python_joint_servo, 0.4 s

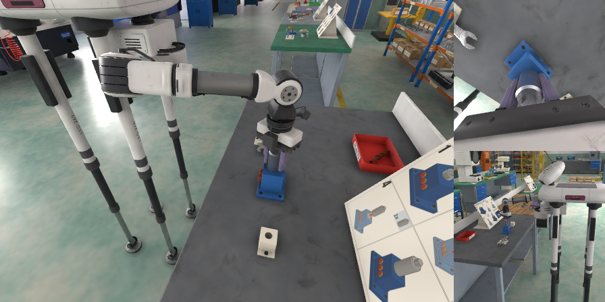R joints 86 110 -93 105 -71 83 141, 650 -261 93, 0 0 -100, 83 -55 0, 39. Torso joints 600. Base. Camera 636 -769 520, -19 77 -61, 97 22 -3
arm.servo_j([1.504, 1.922, -1.616, 1.835, -1.242, 1.440, 2.460])
arm.gripper.move(0.039)
torso.move(0.600)
base.move(0.000, 0.000, 0.000)

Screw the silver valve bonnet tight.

arm.servo_j([1.504, 1.928, -1.617, 1.833, -1.236, 1.439, 2.501])
arm.gripper.move(0.060)
